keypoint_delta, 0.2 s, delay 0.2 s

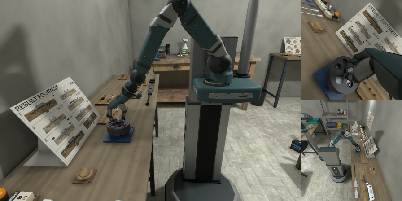R -181 420 759, -1 100 -1, -98 -1 -19, 21, tips 16 28 124, 24 63 126, 6 64 125. Base. Camera 508, -2 39 92, 100 4 0

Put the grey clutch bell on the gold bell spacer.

R500500500516500503485499497t500493500i499508500m501508500 B500500500
